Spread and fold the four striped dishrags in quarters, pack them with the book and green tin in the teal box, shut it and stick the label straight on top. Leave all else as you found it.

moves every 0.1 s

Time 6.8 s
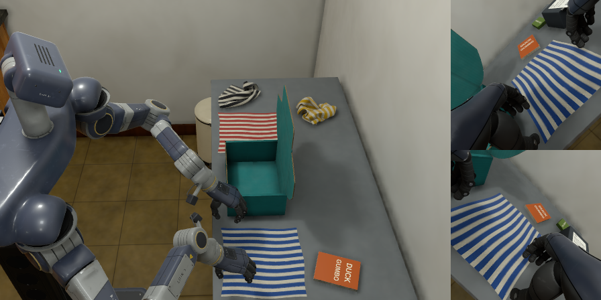C544 R504794427500600500598500521054t515511625i521581625m504581625r488581622l472583609e456736346 L501793476500600500402500517048t515483624i521422625m504420625r488419622l472418609e438749551

R497525499t500508499i500495499m500497499r500498500l500499500 L507526499500501500500i500499500
R498519499500499500500t500503500i500499500m500499500 L505520500m500501500e500504497
R498513500t500508500i500496500m500498500 L503514500
R498506500t500499500i500501500m500500501 L501506500
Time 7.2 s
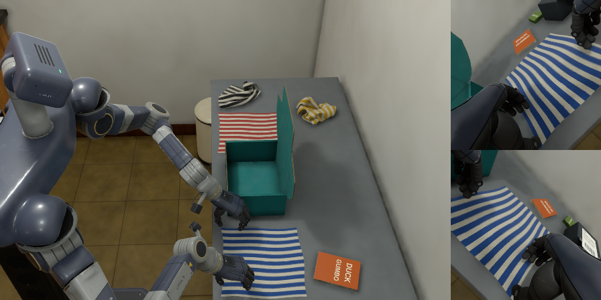C544 R504802427499600500597501523045t515518624i521577625m504579625r488580622l472582609e453741346 L503801476500600500402500518050t515486624i521421625m504421625r488420622l472418609e437751550

Ri500501500 L499501499
Rm500501500 L499499500500501500500
hold
hold
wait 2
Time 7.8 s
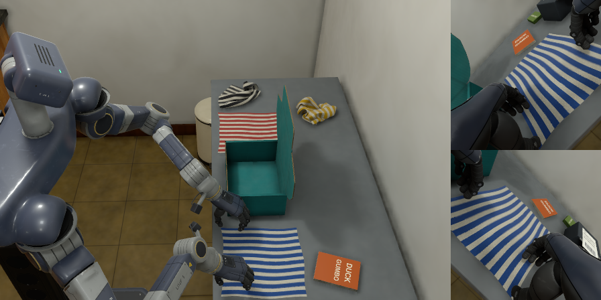C544 R504802427500600500597500523049t515515624i521579625m504579625r488580622l472582609e453741346 L503801476500600500402500519050t515486624i521421625m504421625r488420622l472418609e437751550

hold
R499499499
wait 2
L499499500
hold
R500502500 L499501500
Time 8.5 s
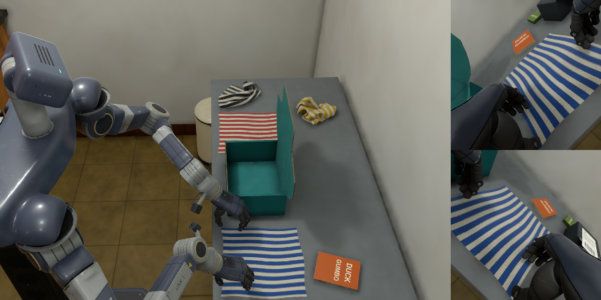C544 R504802427500600500597500523049t515515624i521579625m504579625r488580622l472582609e453741346 L503801476500600500402500519050t515486624i521421625m504421625r488420622l472418609e437751550

R501505501 L500505500
R501509501500499499500 L502509500
R502512500 L503512500
R502512500e500503502 L503512500499499499500
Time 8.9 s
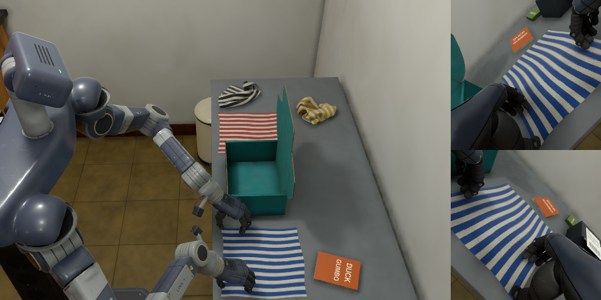C544 R505806427500600500597500523049t515515624i521579625m504579625r488580622l472582609e453743347 L504806476500600500402500519050t515486624i521421625m504421625r488420622l472418609e436752549

R502510501e501502503 L502510500
R501507501e500502502 L501506500500500500500
L500503500
hold
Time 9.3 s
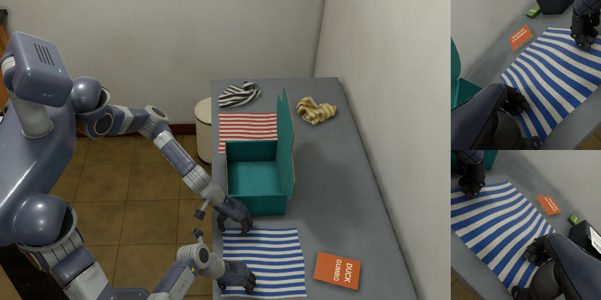C544 R505809428500600500597500523049t515515624i521579625m504579625r488580622l472582609e453744348 L505809476500600500402500518050t515486624i521421625m504421625r488420622l472418609e436753548

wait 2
R500500499
R500501499 L499501500
R499501500
R499501500 L499502500
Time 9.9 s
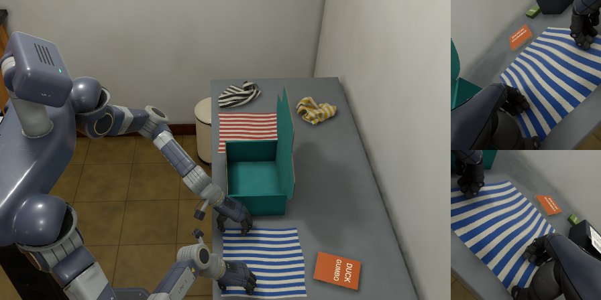C544 R506809427500600500597500523049t515515624i521579625m504579625r488580622l472582609e453744348 L505809476500600500402500518050t515486624i521421625m504421625r488420622l472418609e436754548

R499501500
R499501500 L499502501
R499501500 L499502501
R499501500 L499502500
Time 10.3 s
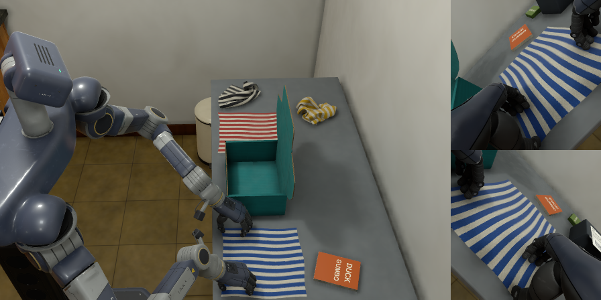C544 R506810427500600500597500523049t515515624i521579625m504579625r488580622l472582609e452744348 L505810476500600500402500518050t516486624i521421625m504421625r488420622l472418609e435754548

R499501500 L499503500t499500500
R499502500
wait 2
R499502500t500504500i500498500m500499500r500494500l500494500 Lt500495500i500502500m500501500r500506500l500506500
Rt500514499i500493500m500496500 Lt501483498i500508500m500504500
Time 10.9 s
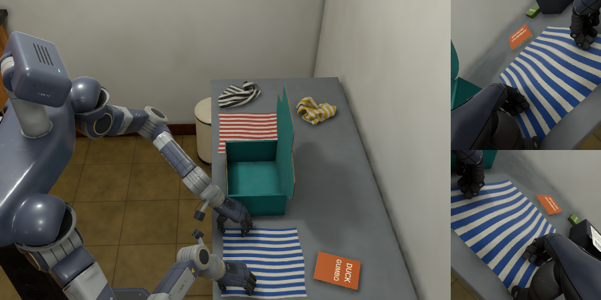C544 R506810427501600500597499523049t515515624i521578625m504579625r488578622l472581609e452744348 L505810476500600500402500518050t515486624i521422625m504421625r488421622l472419609e435754548

Rt501523496i500489499m500494499 L499502501t502472494i500514498m500507499
Rt502523495i500488498m500493499r500497500l500497500 Lt502473493i499514498m500508499r500504500l500504500
Rt501517496i500489498m500492499r500495500l500495500 Lt501484496i499511498m500508499r500507500l500506500
R498502499t499484503i500505501m500501501r500501500l500501500 Lt498519505i500491502m500498502r500499500l500499500
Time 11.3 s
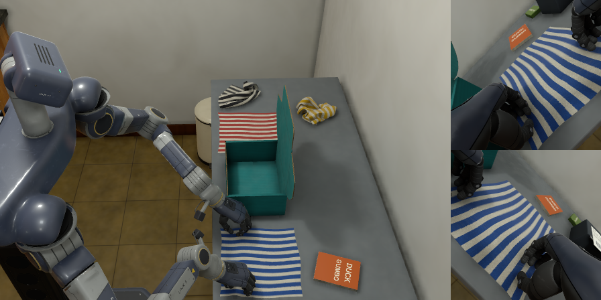C544 R506810428501600500597499524015t517539620i521567624m504571624r488572622l472574609e452744348 L505810476500600500402500519009t517457618i520437623m504429623r488428622l472426609e435754548

R499499500500500500500t498480505i500509502 L499499500500500500500i501488502m499496502
Ri500511502m500505502 Lm499494502
Rt500491501 Lt500509501i500495501m499496502
Ri500501500m500501500 Lt500506500i500499500m500496501
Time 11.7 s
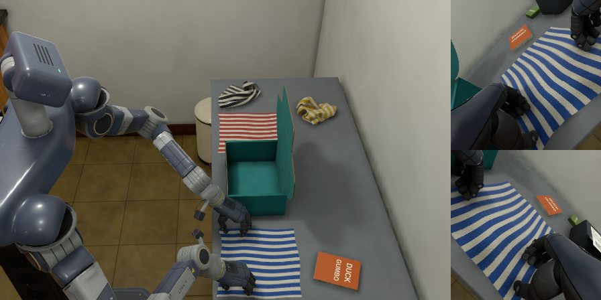C544 R506810428501600500597499524037t515523624i521576626m504574625r488574622l472577609e452744348 L505810476500600500402501519037t515477624i521425625m504427625r488425622l472423609e435754548

Rt500493501i500499500m500501500 Lt500506500
Lt500505500i500501500m500496501
hold
Rt499496500i500499500 L499501500t500503501
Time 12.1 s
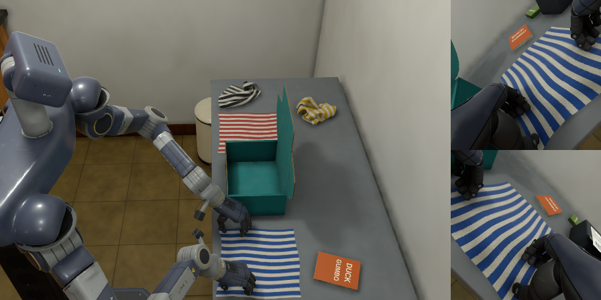C544 R506810428501600500597499524041t515519625i521575626m504575625r488575622l472577609e453744348 L505810476500600500402501519042t515482624i521425625m504426625r488425622l472423609e435754548

Lm500496501
Rm500499500 Lt500501501
Rt499500500i500498500r500497500l500497500 Lt501500500i500501500m500499501r500503500l501502500
R499502499t500506499i500496499r500494500l500494500 L499502500t500494499i500503500m500502500r500507500l501506500
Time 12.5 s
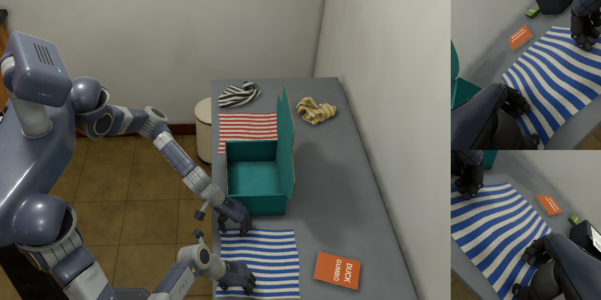C544 R506810428500600500597500524040t515518624i521573626m504574625r488573622l472575609e453744348 L505810476500600500402500519041t515482625i521426625m504425626r488427622l472424609e435754548

R499503499t500511499i500494499m500498500 Lt501489498i500506499m500504499
R499504499t501512498i500494499m500497499 L499503500t501489498i500506499m500504499l500504500
Rt501508499i500497500r500498500l500498500 Lt500494499r500503500l500503500
Rt500503500m500497500r500497500l500497500 Lt500499500i500501500m500502500l500503500
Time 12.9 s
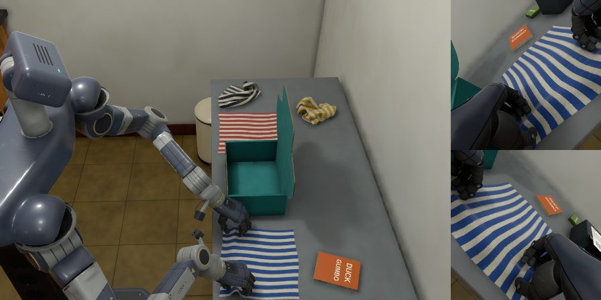C544 R506810428501600500597499524026t516528623i521567625m504572624r488568622l472570609e452744348 L505810476501600500402501519027t516472623i521432625m504429624r488433622l473430609e435754548

R499503500t500499500 L499503500t500502501r500502500l500503500
Rt500498501r500497500l500497500 Lr500502500
Lt500503501m500501501
R499504499t500497501 Ll500501500
Lr500501500
Rr500499500l500499500 Ll500501500
hold
Rt500496501i500502500r500502500l500502500 Lt499504501i500499501r500498500l500499500
R498503499r500505500l500504500 Lr500496500l500496500
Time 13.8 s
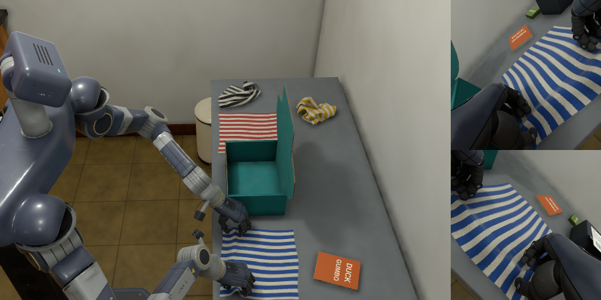C544 R506810428501600500597499524026t515528623i521567625m504570625r488564622l472566609e452744348 L505810476501600500402501519027t516473623i521432625m504431625r488435622l473433609e435754547

Rr500506500l501506500 Lr500494500l500494500
Ri500502501m500500501r500501500l501501500 Lt500501500i501500500r500499500l500499500
R498504500t500506499i500497500m500498500r500497500l500497500 L498503500t500495500i500503500m500501500r500505500l500505500
Rt501515496i500492498m500496499 Lt501490498i500506499m500503499
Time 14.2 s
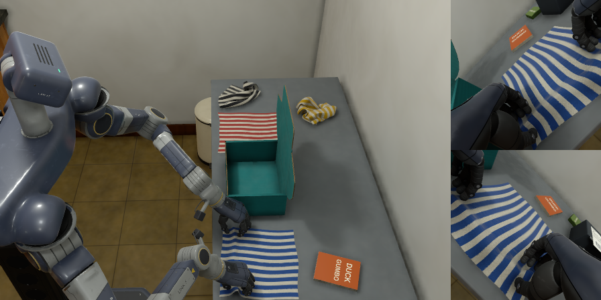C544 R506810428501600500597499524026t515528623i521568625m504570625r488567622l473569609e452745348 L505810476501600500402501519026t515473624i521433625m504431625r488433622l472431609e435754548

Rt502521494i500489497m500494498r500497500 Lt501488497i499507498
R499503499t502520493i499489497m500493498r500498500l500498500 Lt501488497i500507498m500504499r500502500l500502500
R499503499t501512496i499492498r500498500l500498500 Lm500503500r500502500l500502500
Rt500505499m500497500r500497500l500497500 L498502501t500497499
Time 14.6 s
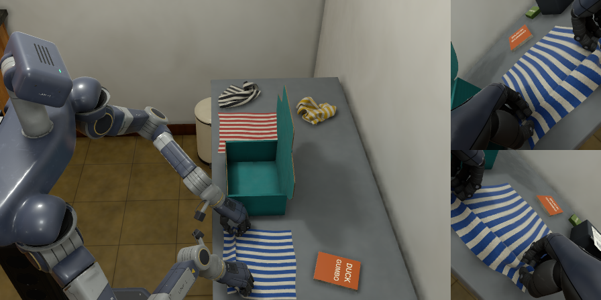C544 R506810428501600500597499524001t517545619i521560623m504563623r488564622l472566609e452745348 L505810476501600499402501519007t516459621i521440624m504436624r488438622l472436609e435754547

R498503498t500500501i500497500m500499501l500497500 Lt500501501m500501501r500502500l500502500
R499504498t499497502i500498500r500497500l500497500 L499503501t499504502i500500501r500502500l500502500
Rt499494502i500499501r500497500l500497500 Lt499506502i500499501
Rt499494502i500500501m500500501 Lr500502500l500502500
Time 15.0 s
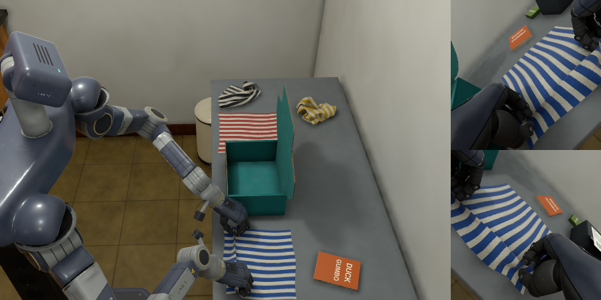C544 R506810428501600501597499524003t516543621i521560624m504562624r488560622l472562609e452745348 L505810476501600499402501519008t516462622i521441624m504437624r488440622l472438609e435754547

Rt499494502i500501501m500501501 L498504501t499504501
Rt499495502i500502501 Lt500504501i500498501
Rt499494502r500501500l500501500 Li500497501r500499500l500499500
Rt499493502i500504501m500502501 Lt500505502i500496501m500498501r500497500l500497500
Rt499491502i500503501m499500501r500503500l501503500 L499503501t500498500i499500500m500499501r499500500l500499500
R499504498t499490503i501503502m499500502 Lt501490497i500504499m500502500r500501500
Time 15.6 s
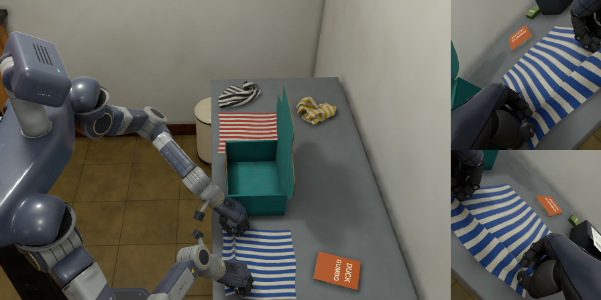C544 R506810428501600501597499524008t515538622i521560624m504562624r488561622l472563609e452745348 L505810476501600499402501519011t516464623i521440624m504437624r488439622l472437609e435754548

Rt499489503i501503502 Lt501485495i500507498m500504499l500502500
Rt500499501i500501500m500501500r500496500l500496500 Lt501488496r500501500
R498505498t501506499i500498499m500499499r500495500l500495500 L498503500t501494498r500501500l500502500
R498504498t501509498i500496499m500498499 Lt501493497i499505499
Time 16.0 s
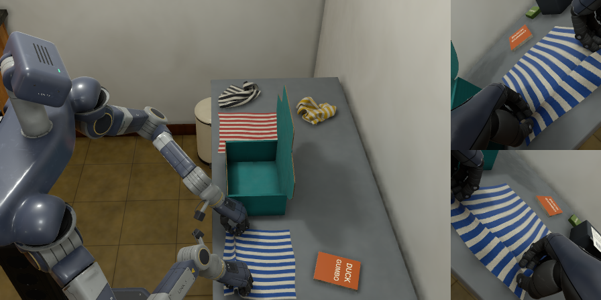C544 R506810428501600500597499524010t515536624i521560625m504562625r488559622l473561609e452745348 L505810476501600499402501519002t516457621i521442624m504440623r488441622l472439609e435754548

Rt501513496i500494498m500496499 Lt501490496i499507498m500502500r500501500
Rt502517493i499491497m500495498l500499500 Lt502485493i499510497m500504499
Rt502521490i499489496m500494498r500499500 Lt503476487i499515494m500506498r500501500
R498503499t503524487i499486494m500493497l500499500 L498504501t504474486i499516494m500507498r500501500l500501500
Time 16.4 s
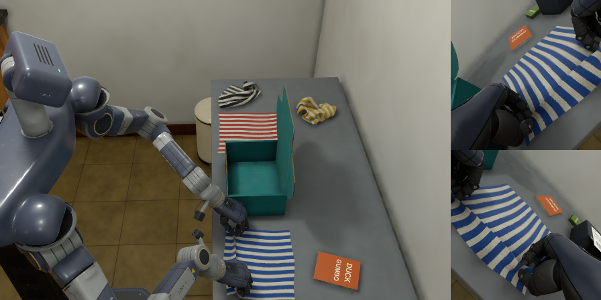C544 R506810428501600500597499524000t516543622i521558624m504559624r488557622l473559609e452745348 L505810476501600499402501519000t516457621i520442624m504441623r488442622l472440609e435754548

Rt504528484i499484493m501492497 Lt504472485i499518493r500501500
R499504498t504529484i499483493r500499500l500499500 L499504501t504472484m500508497r500501500l500502500
Rt504528484 L499504501t505472484i500520492r500502500
Rt504527485r500498500l500499500 Lt505473485i501519493r500502500l501502500
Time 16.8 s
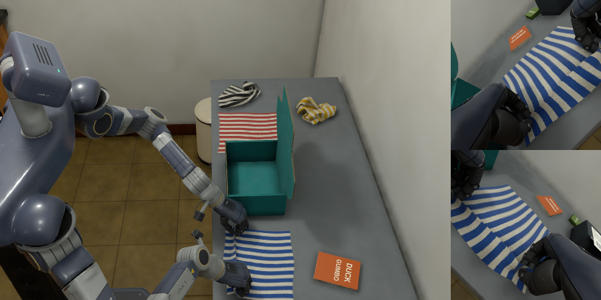C544 R506810428501600501597499524000t516544622i520558624m505557623r488556622l473558609e452745348 L505810476501600499402501519000t514456621i517441624m504442624r488444622l472442609e435754547

Rt503526486i500483494m500493498l500499500 Lt505474486
Rt504527485i499482493 Lt505473485m501508497r500501500
Rt504529483i499481492m500492497l500499500 Lt505471484i502520492r500501500l500501500
Rt504530483i499480492l500499500 L499503501t505470483i501521491m500508497
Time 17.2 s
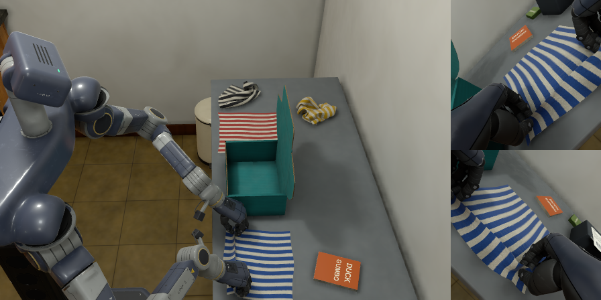C544 R506810428501600500597499524000t517544622i521558624m504557624r488554622l472557609e452745348 L505810476501600499402501519000t518457622i524442625m505442624r488446622l473444609e435754547

Rm500492497 Lm500509496
Rt503531482r500499500 Lt502469482i493519492r500501500l500501500
R498504500m500491496l500499500 L498503500m501506498r500502500
Rr500499500 Lt505473484l500501500
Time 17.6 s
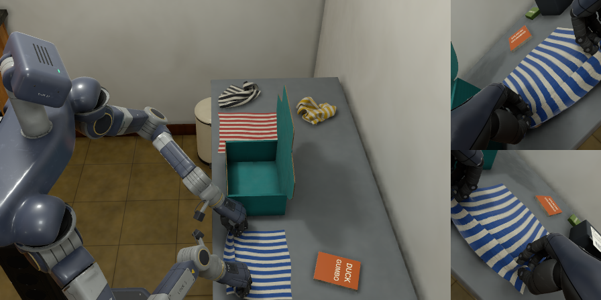C544 R506810428501600500597499524000t518545622i527556624m504556624r488554622l472556609e452745348 L505810476501600499402501519000t514452620i520443625m504446622r488447622l473445609e435754547

Rl500499500 Li499521491
Lt506474484l500501500
Rr500499500 Li501522490
Lt507473484m501507498
